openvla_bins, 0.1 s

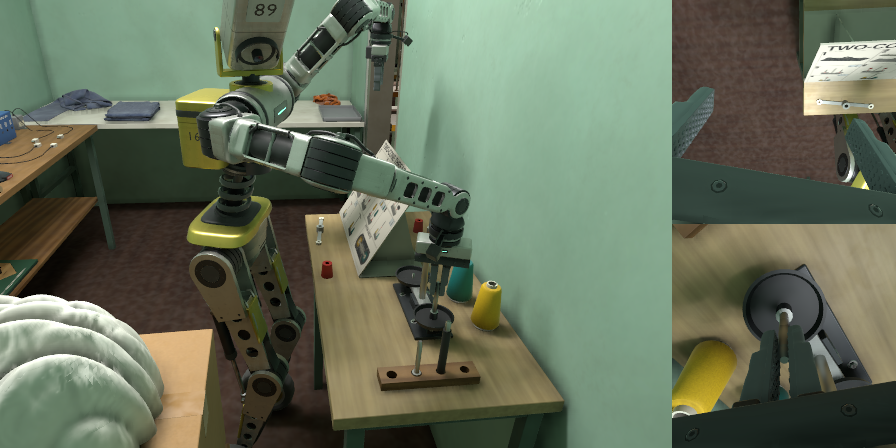R 221 141 1009, -3 90 44, -97 -12 20, 9. L 138 -456 1508, -2 90 44, -15 43 -89, 110. Base. Camera 689, 2 -90 -44

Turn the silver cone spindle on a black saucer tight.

128 128 127 127 157 142 46 128 128 128 128 128 128 255 128 128 128
